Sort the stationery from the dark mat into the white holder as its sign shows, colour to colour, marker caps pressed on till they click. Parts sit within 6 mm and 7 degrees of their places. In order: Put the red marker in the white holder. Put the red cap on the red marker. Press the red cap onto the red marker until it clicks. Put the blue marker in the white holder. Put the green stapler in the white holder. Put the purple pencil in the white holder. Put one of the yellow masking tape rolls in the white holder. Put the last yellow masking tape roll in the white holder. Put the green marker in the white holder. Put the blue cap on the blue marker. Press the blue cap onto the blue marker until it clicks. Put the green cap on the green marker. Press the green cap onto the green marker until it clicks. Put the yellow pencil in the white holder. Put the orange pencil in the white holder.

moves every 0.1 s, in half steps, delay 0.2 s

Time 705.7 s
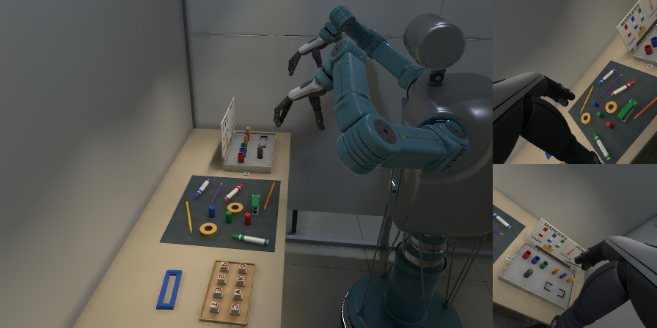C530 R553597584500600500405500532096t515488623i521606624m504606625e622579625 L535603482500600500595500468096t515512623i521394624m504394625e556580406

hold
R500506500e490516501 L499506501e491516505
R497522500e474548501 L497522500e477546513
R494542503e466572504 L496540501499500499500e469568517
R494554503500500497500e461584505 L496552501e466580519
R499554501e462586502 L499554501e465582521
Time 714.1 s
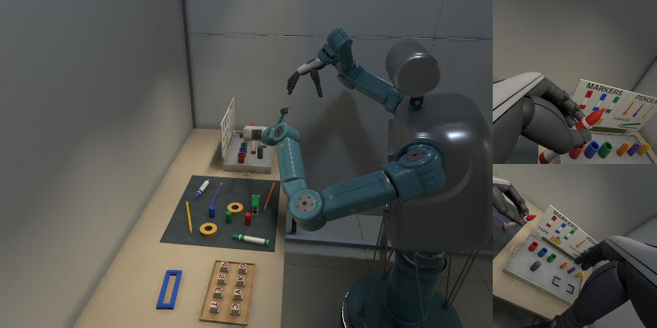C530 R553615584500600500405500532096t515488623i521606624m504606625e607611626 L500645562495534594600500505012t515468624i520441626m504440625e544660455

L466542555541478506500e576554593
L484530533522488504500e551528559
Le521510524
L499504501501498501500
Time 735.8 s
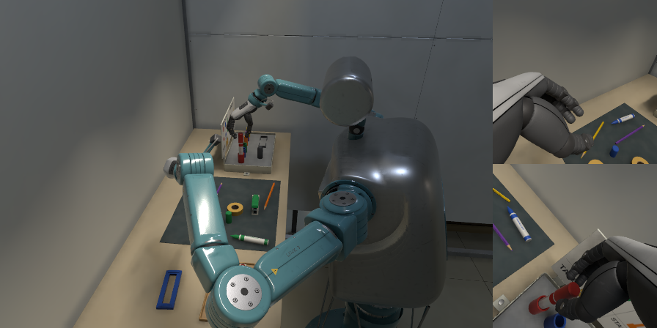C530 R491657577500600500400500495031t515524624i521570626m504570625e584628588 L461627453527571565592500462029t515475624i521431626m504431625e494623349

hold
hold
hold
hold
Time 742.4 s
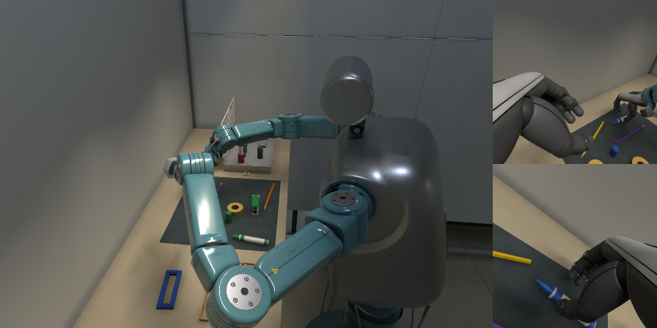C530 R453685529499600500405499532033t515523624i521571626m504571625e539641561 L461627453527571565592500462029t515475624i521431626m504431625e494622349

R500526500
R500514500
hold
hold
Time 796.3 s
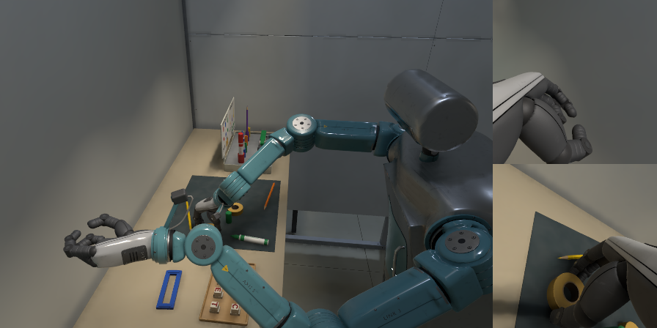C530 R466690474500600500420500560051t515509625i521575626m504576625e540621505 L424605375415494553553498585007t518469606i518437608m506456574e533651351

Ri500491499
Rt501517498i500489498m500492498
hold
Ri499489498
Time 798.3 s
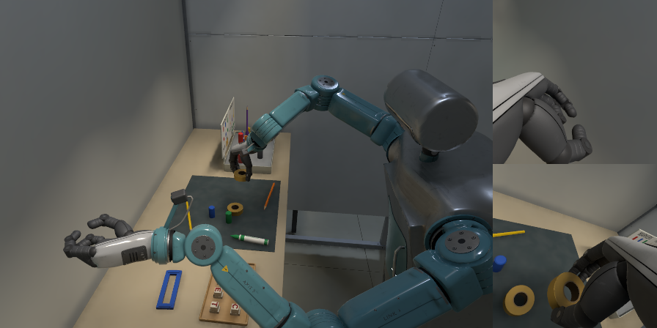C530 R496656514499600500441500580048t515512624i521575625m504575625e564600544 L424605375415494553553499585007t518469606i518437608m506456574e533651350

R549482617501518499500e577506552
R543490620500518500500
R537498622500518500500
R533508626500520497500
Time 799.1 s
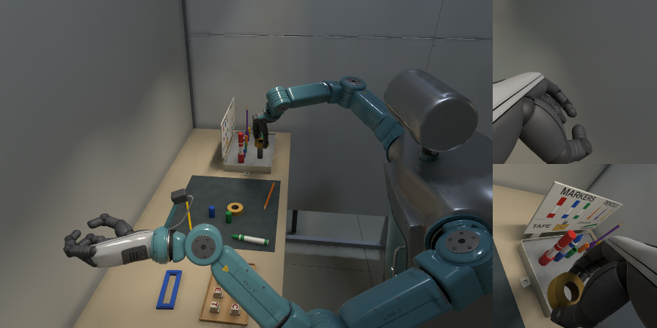C530 R511656565501600499465502594048t515512624i521575625m504575625e591608561 L424605375415494553553498585007t518469606i518437608m506456574e533651350

R493556597503516500500
R490554573503514500500
R492534539
R495512512
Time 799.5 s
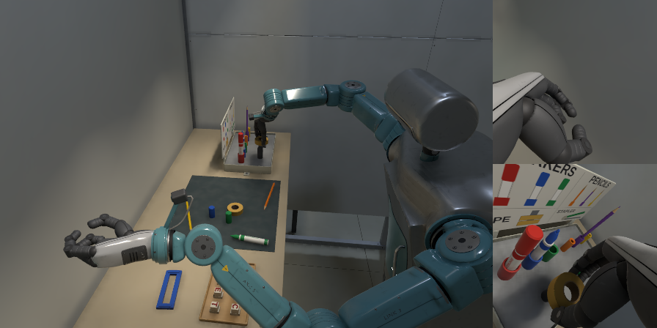C530 R511666586501600499476501597048t515512624i521575625m504575625e590612562 L424605375415494553553498585007t518469606i518437608m506456574e533651351

hold
hold
hold
hold
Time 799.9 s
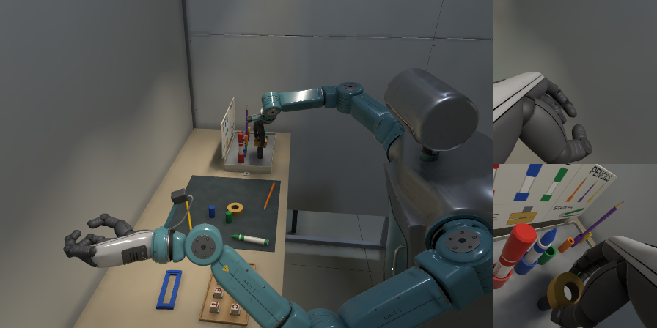C530 R510668588500600500477500597048t515512624i521575625m504575625e589612562 L424605375415494553553498585007t518469606i518437608m506456574e533651351

R500508497499500499500
R500516497
R499518499499502499500
R500514500
R500512500
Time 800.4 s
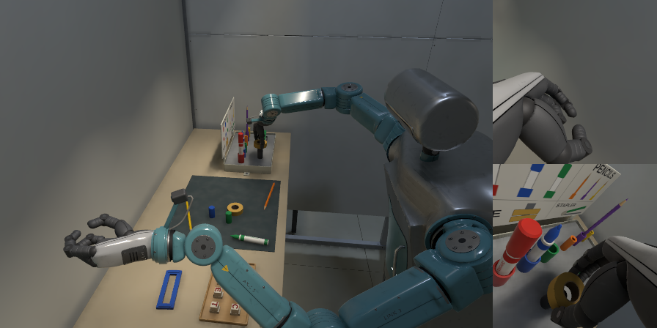C530 R510670587501600499477501597048t515512624i521575625m504575625e588613561 L424605375415494553553498585007t518469606i518437608m506456574e533651351

R500512500
R500516500
R501522499
R500530500e496500498
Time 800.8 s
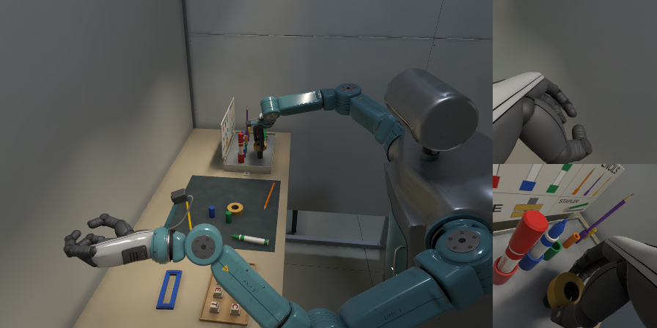C530 R510673587501600499478501598048t515512624i521575625m504575625e588614561 L424605375415494553553498585007t518469606i518437608m506456574e533651351

R500536500
R499534499
R500530500
R500524500
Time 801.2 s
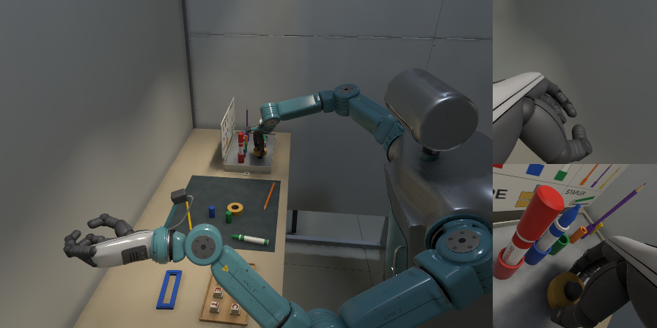C530 R510680587501600499478502598048t515512624i521575625m504575625e587615561 L424605375415494553553498585007t518469606i518437608m506456574e533651351

R501516499
hold
R499502499
hold
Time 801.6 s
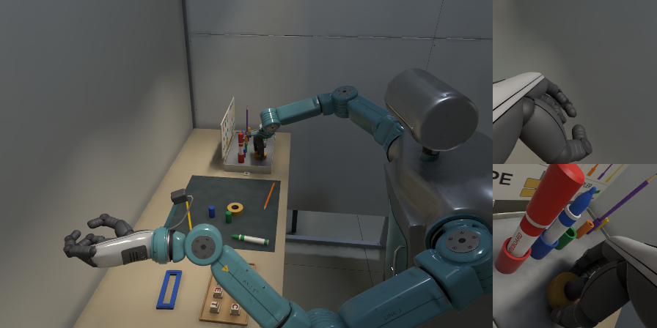C530 R510684587501600499478501598048t515512624i521575625m504575625e586616561 L424605375415494553553498585007t518469606i518437608m506456574e533651351

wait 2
Rt500509499i500495499m500496499
Rt501500500i500499500m500499500
R500498500t500499500i500501500m500501500
R500496500t500498500i500501500m500502500
R501488499t500498500i500502500m500502500
R501478499t500498500i500503500m500503500
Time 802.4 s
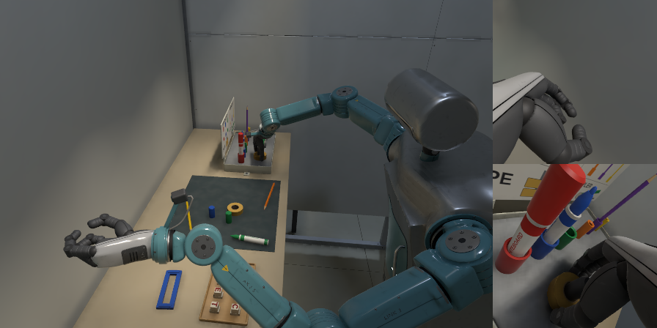C530 R510683587501600499478502598052t515510624i521577625m504577625e586616561 L424605375415494553553498585007t518469606i518437608m506456574e533651351

R500462500t500493500i500511500m500510500
R497444494t500495500m500510500
R493424477t500498500i500507500
R489412458
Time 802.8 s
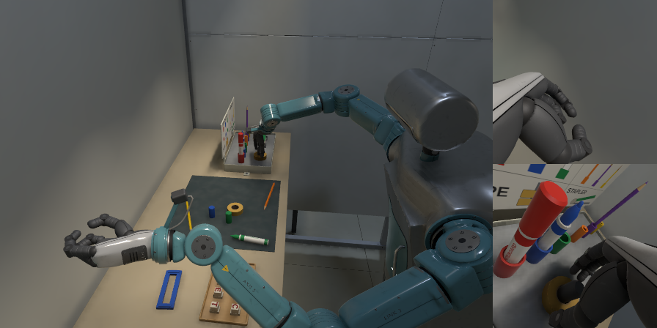C530 R510676587501600499478502598066t515505624i521586625m504585625e588614561 L424605375415494553553499585007t518469606i518437608m506456574e533651351

R483410442e482462489
R478416431500498500500e479460486
R476426422500492500500e477466483
R476436414500486500500e475468482
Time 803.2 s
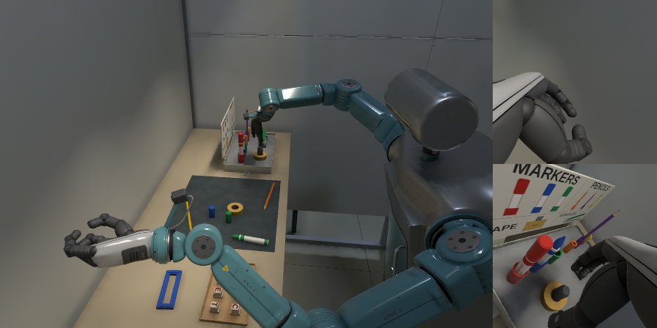C530 R507657575501600499477501597068t515505624i521588625m504588625e585607559 L424605375415494553553498585007t518469606i518437608m506456574e533651351

R474446408500480500500e474468480
R473458404500476500500
R470476398500476500500
R469494396500476500500
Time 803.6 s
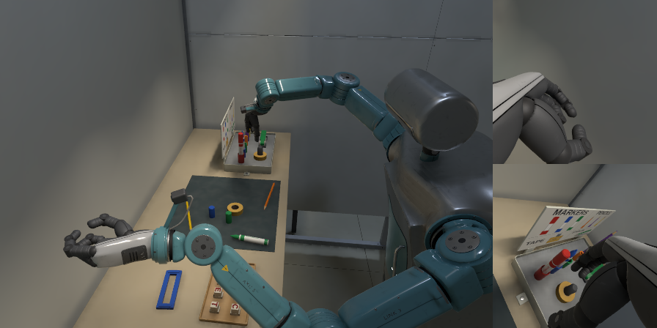C530 R501645556500600500464501593068t515505624i521588625m504588625e580601555 L424605375415494553553499585007t518469606i518437608m506456574e533651351

R469508396500474500500e460486471
R470520398500474500500e459490470
R471536399499476501500e459502472
R471550405499474501500e456510472
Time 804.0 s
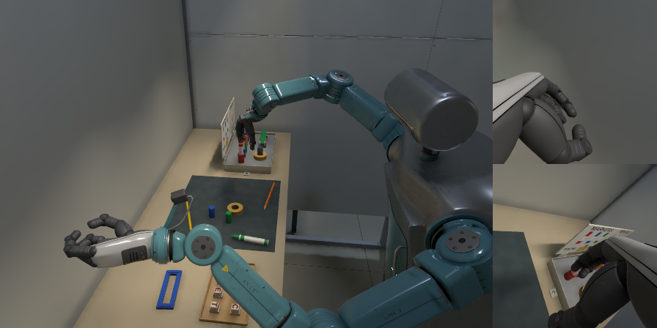C530 R495646534501600500448500585068t515505624i521588625m504588625e572598549 L424605375415494553553498585007t518469606i518437608m506456574e533651351

R475560412499474501500e459516472
R477570418500474500500e458522471
R478578425500474500500e462524472
R479582432499476501500
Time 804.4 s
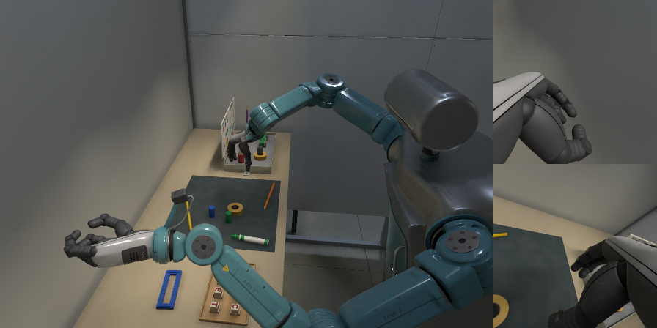C530 R490659515500600500433500574068t515505624i521588625m504588625e563602543 L424605375415494553553498585007t518469606i518437608m506456574e533651351

R485582444499478501500
R488576457499480501500
R493546477499488501500
R498516491
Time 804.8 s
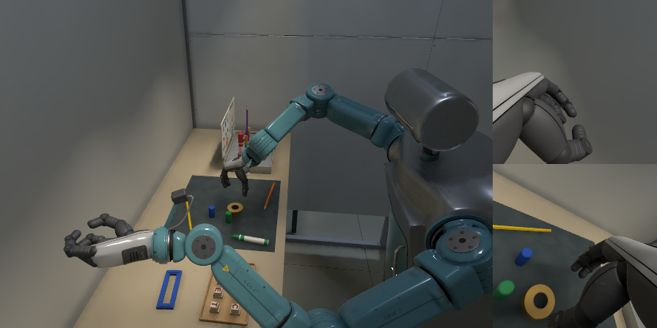C530 R487676503500600500422500562068t515505624i521588625m504588625e556609538 L424605375415494553553498585007t518469606i518437608m506456574e533651351

R500500500
hold
hold
hold
hold
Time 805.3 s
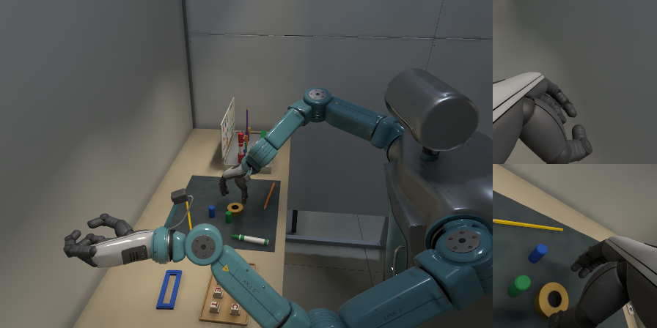C530 R486678502500600500421500561068t515505624i521588625m504588625e556610538 L424605375415494553553498585007t518469606i518437608m506456574e533651351

hold
R500500503
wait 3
R501522499501498499500t500498500i500502500m501502500
R501544499
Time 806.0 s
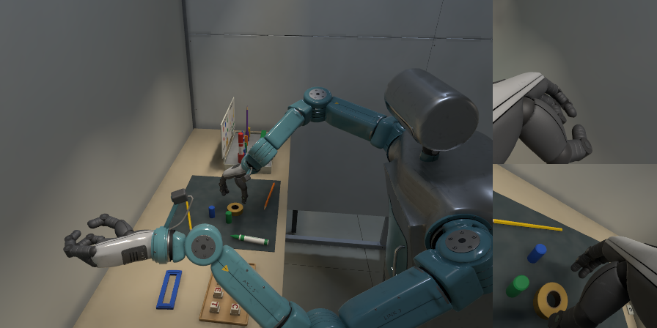C530 R486678502500600500421500561068t515505624i521588625m504588625e556610538 L424605375415494553553498585007t518469606i518437608m506456574e533651351

R500552500e492520494
R500544500m500501500
R500532500
R500526500
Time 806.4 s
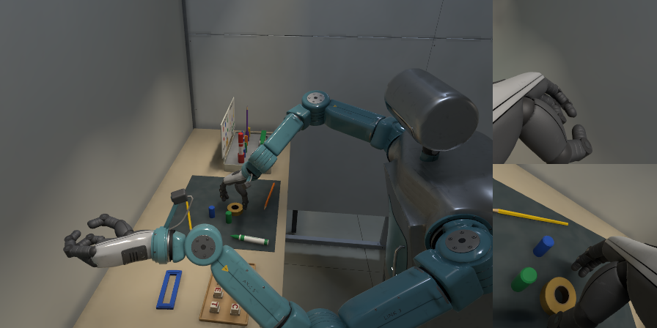C530 R486686502500600500420500560072t515503624i521590625m504590625e555614537 L424605375415494553553498585007t518469606i518437608m506456574e533651351

R500514500
hold
hold
Rt500503500i500498500m500497500
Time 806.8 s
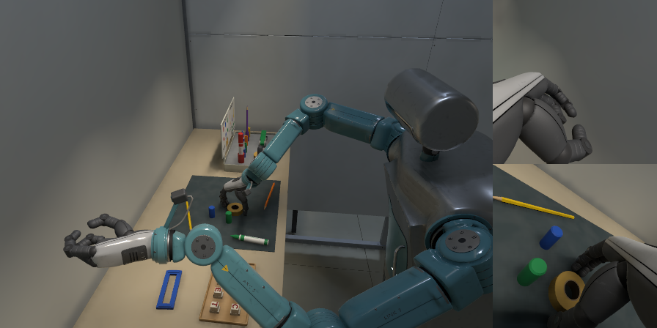C530 R486690502500600500420500560072t515503624i521590625m504590625e554616537 L424605375415494553553498585007t518469606i518437608m506456574e533651351

Rt500505500i500495500m500495500
Rt500505500m500495500
Rt500505500i500495500m500495500
Rt500505500i500495500m500495500
Rt500505500i500495500m500495500
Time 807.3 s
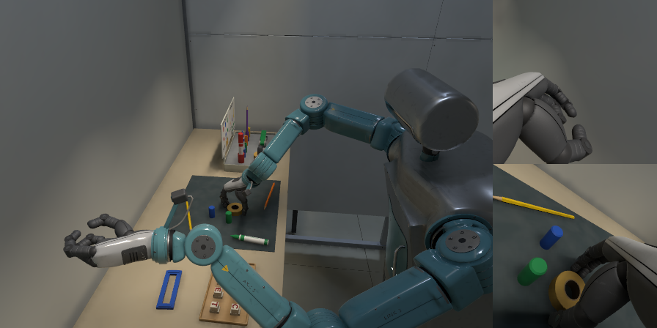C530 R487690502500600500420500560063t515508624i521585625m504585625e554616537 L424605375415494553553498585007t518469606i518437608m506456574e533651351

Rt500505500i500495500m500495500
Rt500504500i500495500m500495500
Rt500504500i500495500m500495500
Rt500503500i500498500m500499500
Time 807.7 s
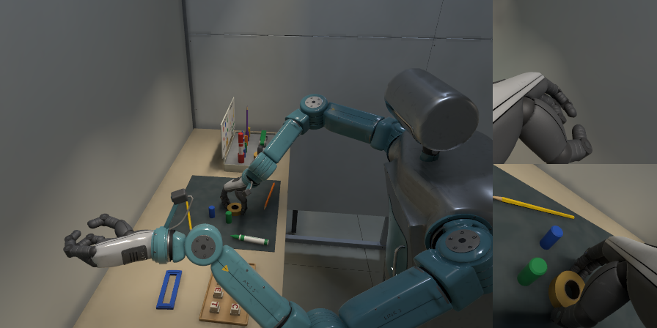C530 R487690502500600500420500560052t515513624i521579625m504579625e554616537 L424605375415494553553498585007t518469606i518437608m506456574e533651351

Rt500509499i500496499m500499499
Rt501516498i500492499m500497499
Rt501517498i500491499m500495499
Rt501517498i500489499m500493499
hold
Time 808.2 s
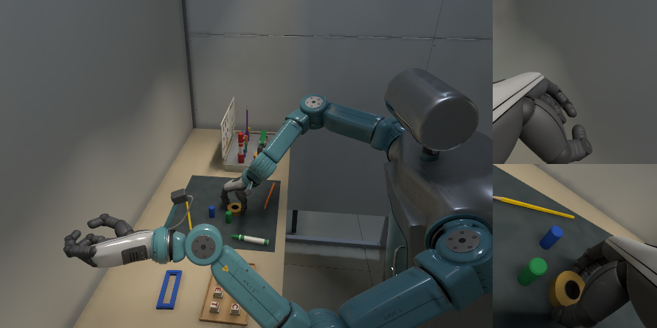C530 R487690502500600500420500560049t515514624i521578625m504579625e554616537 L424605375415494553553498585007t518469606i518437608m506456574e533651351

hold
Ri499489498
hold
R500492500
R500478500
R502460509500504500500
R506446522500512500500
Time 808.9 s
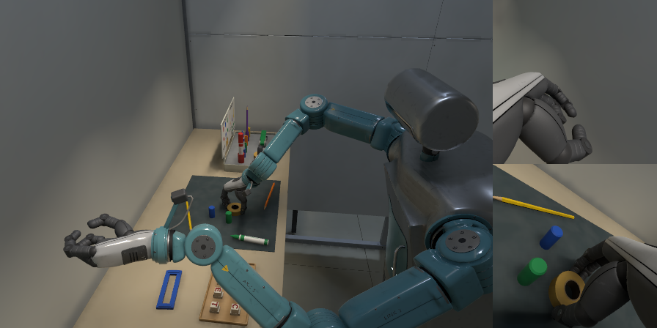C530 R487689502500600500420500560048t515514624i521577625m504578625e554615537 L424605375415494553553498585007t518469606i518437608m506456574e533651351

R512436540500518500500e522464518
R518430562500524500500
R524434581500528500500
R525442591499528499500
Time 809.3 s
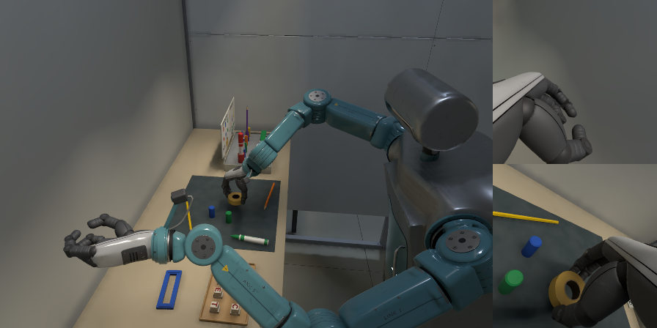C530 R489675510500600500428500569048t515514624i521577625m504578625e559608541 L424605375415494553553498585007t518469606i518437608m506456574e533651351

R527450596500528497500e546484536
R529456598501528499500e546486534
R530464599501528499500e548490532
R530472602500528500500e545496529
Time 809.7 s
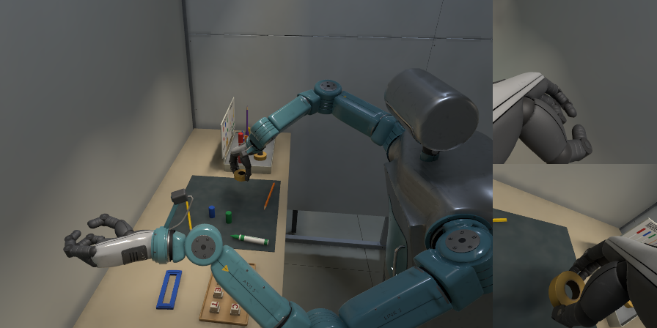C530 R494665527501600500442501581048t515514624i521577625m504578625e569605549 L424605375415494553553498585007t518469606i518437608m506456574e533651351

R530478605500528500500
R530484605500528500500
R530494605501528499500
R530500605501528499500
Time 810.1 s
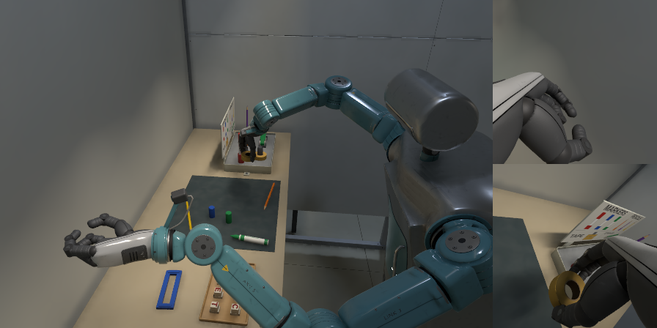C530 R500660549500600499460501591048t515514624i521577625m504578625e579606556 L424605375415494553553499585007t518469606i518437608m506456574e533651351

R531508606500522500500e532508517
R530516605500512500500
R527528596
R524540581
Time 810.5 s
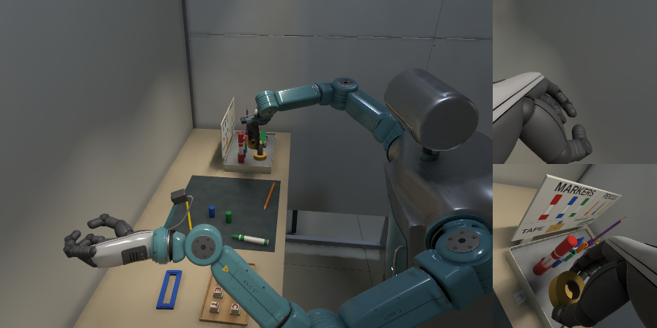C530 R506660572501600499476501597048t515514624i521577625m504578625e585608559 L424605375415494553553498585007t518469606i518437608m506456574e533651351

R517536555
R507518526
hold
hold
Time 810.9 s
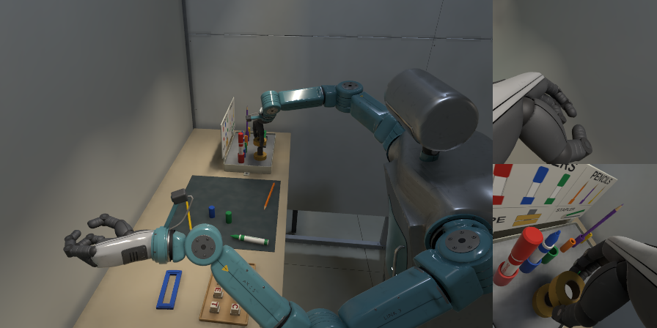C530 R510667587501600499477501597048t515514624i521577625m504578625e589612561 L424605375415494553553499585007t518469606i518437608m506456574e533651351

hold
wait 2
R499500499
hold
hold
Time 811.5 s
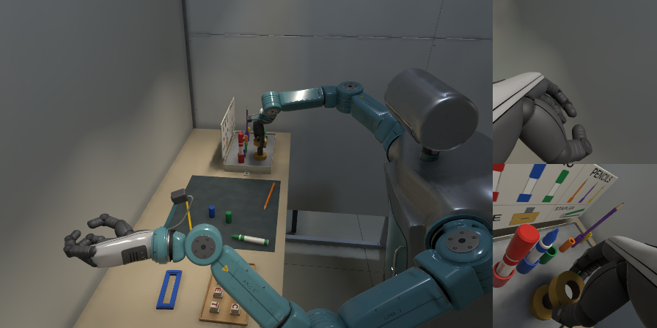C530 R510667587501600499477501597048t515514624i521577625m504578625e589612561 L424605375415494553553498585007t518469606i518437608m506456574e533651351

hold
R501510499499502499500
R501520499
R500522500499502499500
R500516500
R500508500
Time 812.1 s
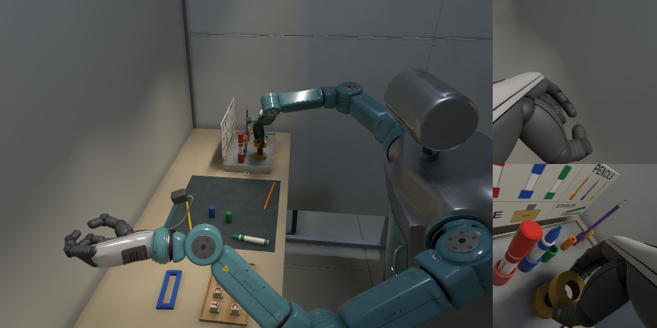C530 R510670587502600499478502597048t515514624i521577625m504578625e588613561 L424605375415494553553498585007t518469606i518437608m506456574e533651351

hold
hold
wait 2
R500502500500498500500
R500504500
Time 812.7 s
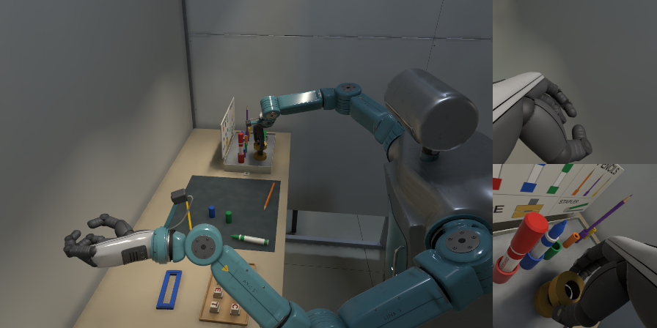C530 R510671587502600498478502598048t515514624i521577625m504578625e588613561 L424605375415494553553498585007t518469606i518437608m506456574e533651351

R500504500
R500506500499500499500
R500512500
R500518500
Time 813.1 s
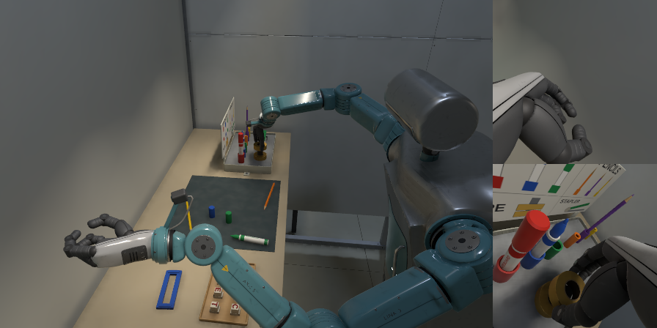C530 R510672587502600498477502597048t515514624i521577625m504578625e588613561 L424605375415494553553498585007t518469606i518437608m506456574e533651351

R500524500
R500526500
R500522500
R500516500
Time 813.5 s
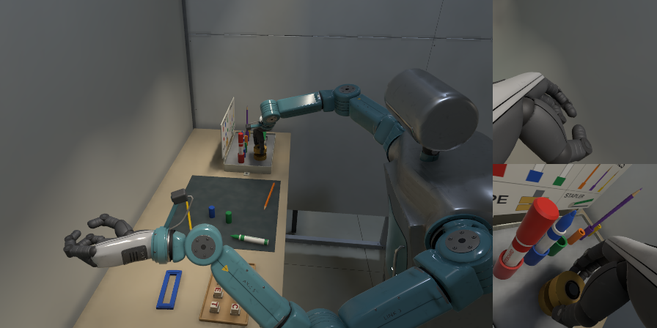C530 R510677587502600498477503597048t515514624i521577625m504578625e587615561 L424605375415494553553498585007t518469606i518437608m506456574e533651351

R500508500
hold
hold
hold
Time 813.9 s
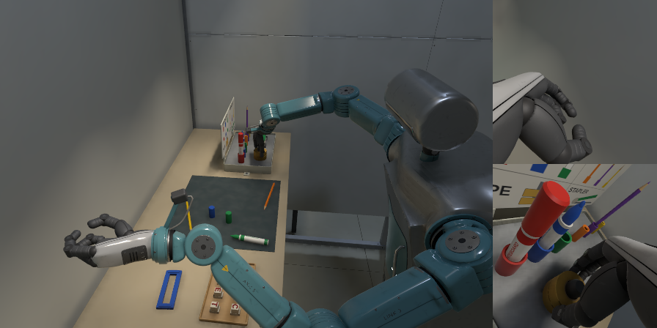C530 R510679587502600498477503597048t515514624i521577625m504578625e587616561 L424605375415494553553498585007t518469606i518437608m506456574e533651351

hold
hold
R501502501
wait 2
R500500500t501513498i499492499m500495499
Rt500504500i500497500m500498500
R500498500t500499500i500501500m500501500
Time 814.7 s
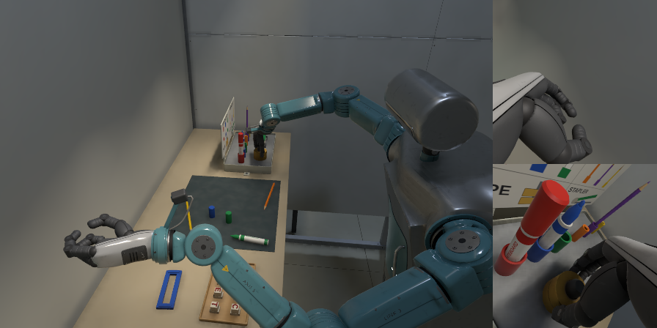C530 R510679587502600498477503597049t515514624i521577625m504578625e587616561 L424605375415494553553498585007t518469606i518437608m506456574e533651351

R500496500t500499500i500501500m500502500
R500490500t500499500i500502500m500502500e499488499
R500480500t500498500i500502500m500502500e501484499
R499460496t500495500i500506500m500505500e506486500
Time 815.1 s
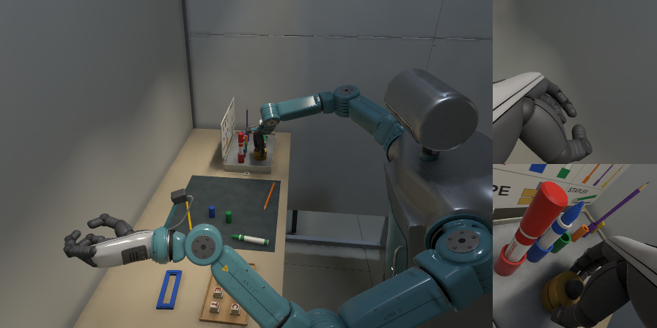C530 R510678587503600498477503597053t515512625i521579625m504580626e587615561 L424605375415494553553499585007t518469606i518437608m506456574e533651351

R499446487t500493500i500508500m500508500
R494440457
R488444424t500497500
R485456403501500499500
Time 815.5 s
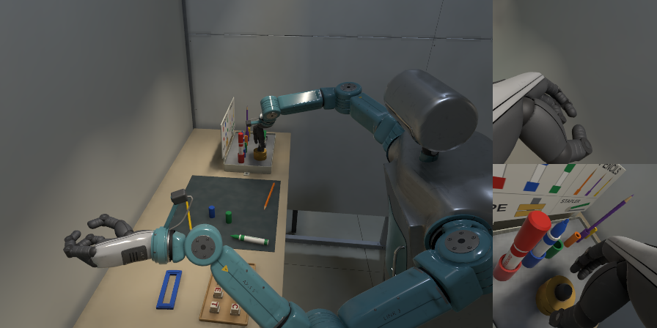C530 R510668583502600498477503597066t515506625i521587625m504587626e588612561 L424605375415494553553498585007t518469606i518437608m506456574e533651351

R486468394e470476484
R485478390500502500500e461474478
R485484390500506500500e455476474
R485490390500510500500e446482467
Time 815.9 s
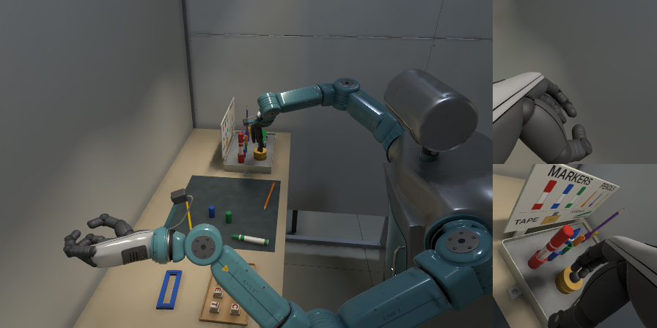C530 R507660558502600499478502598068t515505625i521588625m504588625e582607558 L424605375415494553553499585007t518469606i518437608m506456574e533651351

R485496390500514500500e440482460
R485498390500516500500e435480451
R483502389500518500500
R483506389500518500500
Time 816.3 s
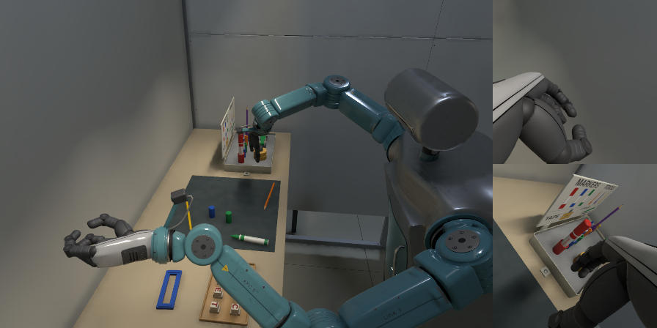C530 R504659538501600499487501599068t515505625i521588625m504588625e570603549 L424605375415494553553499585007t518469606i518437608m506456574e533651351

R485510390500516500500e436480429
R486512392500516500500e439490426
R485514390499516501500e440506425
R484522393500516500500e443518422
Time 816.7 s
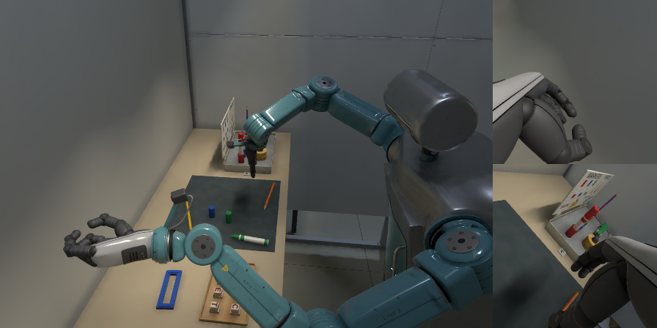C530 R501661514501600500499500600068t515505625i521588625m504588625e556600534 L424605375415494553553499585007t518469606i518437608m506456574e533651351

R484524393500516500500e448518415
R486526392500516500500e454520410
R486532394500516500500
R484538396500516500500
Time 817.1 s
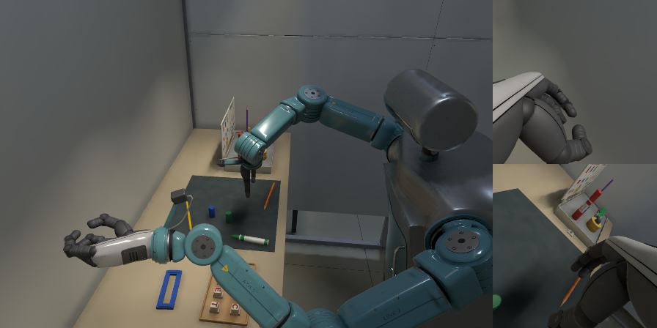C530 R498666492501600500512500599068t515505625i521588625m504588625e545604516 L424605375415494553553499585007t518469606i518437608m506456574e533651351

R485542400500516503500
R488546412500514503500
R490546429499512501500
R495530459500508500500
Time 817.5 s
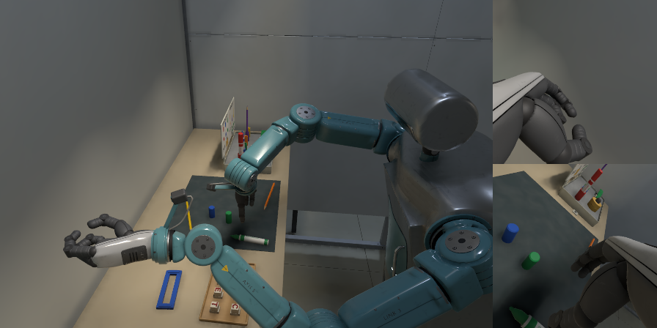C530 R496674471500600500523500597068t515505625i521588625m504588625e539613496 L424605375415494553553498585007t518469606i518437608m506456574e533651351

R498510486
hold
hold
R500500500
